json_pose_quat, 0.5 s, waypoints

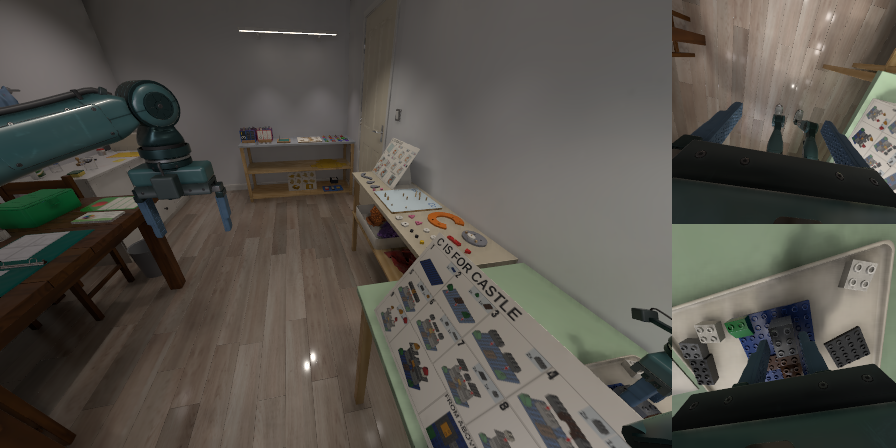R 209 -639 62, 1 0 -100, -6 -100 0, 41. L 533 184 345, 0 0 -100, 0 -100 0, 110. Base. Camera 118 -17 570, 85 -16 -51, -19 -98 0
{"right": {"position": [0.209, -0.639, 0.062], "rotation": [0.001, -1.000, 0.028, -0.004], "gripper": 0.041}, "left": {"position": [0.533, 0.184, 0.345], "rotation": [0.000, 1.000, 0.000, 0.000], "gripper": 0.110}, "base": [0.000, 0.000, 0.000]}

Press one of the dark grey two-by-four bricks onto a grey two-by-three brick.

{"right": {"position": [0.208, -0.626, 0.072], "rotation": [-0.001, -1.000, 0.023, 0.001], "gripper": 0.046}, "base": [0.001, 0.000, 0.000]}
